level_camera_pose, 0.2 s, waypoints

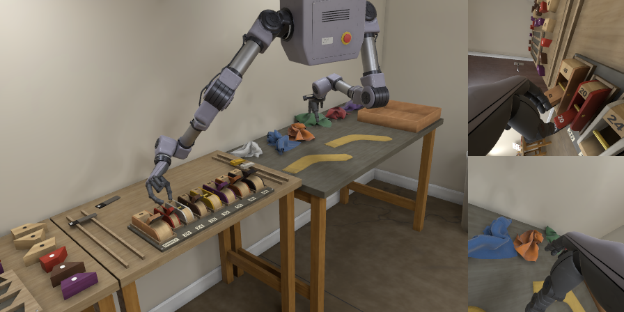R 380 677 2099, 9 99 12, -9 -11 99, 96, tips 15 -12 123, 26 105 124, 5 106 125, -16 106 122, -40 102 103. L -306 733 1372, 45 73 -51, 74 2 67, 24, tips 12 -26 124, 22 -66 126, 5 -66 125, -12 -43 56, -28 -40 51. Base. Camera 1698, -2 39 92, 100 6 0
R595669775509599512491489599096t500500500i500500500m500500500r500500500l500500500 L423683593545573449574502567024t500500500i500500500m500500500r500500500l500500500 B500500500

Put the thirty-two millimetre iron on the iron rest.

R595669774 L423674593545573448574502567028t503501501i501497500m500497500r500502507l500501503
